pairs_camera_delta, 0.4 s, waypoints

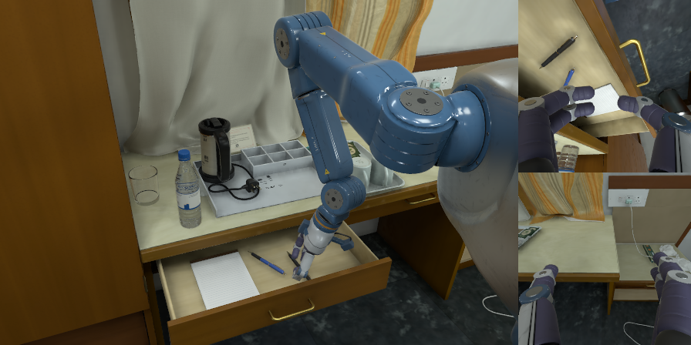R 824 -95 1230, -35 -14 93, 92 -23 31, 126, tips 0 -75 146, 12 74 147, -12 74 147. L 89 219 987, -35 74 57, -19 54 -82, 28, tips 0 25 130, 12 -20 131, -12 -20 131. Camera 1384, 0 -86 -51

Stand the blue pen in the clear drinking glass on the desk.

R: position x=-1 y=+0 z=+0 rotation rx=+0.0 ry=-0.1 rz=+0.0 thumb thumb_x=+0 thumb_y=+0 thumb_z=+0 index index_x=+0 index_y=+0 index_z=+0 middle middle_x=+0 middle_y=+0 middle_z=+0 | L: position x=-13 y=-17 z=+39 rotation rx=-4.6 ry=+12.8 rz=+2.7 grip=-4 thumb thumb_x=+0 thumb_y=-1 thumb_z=-1 index index_x=+0 index_y=+2 index_z=+0 middle middle_x=+0 middle_y=+0 middle_z=+0
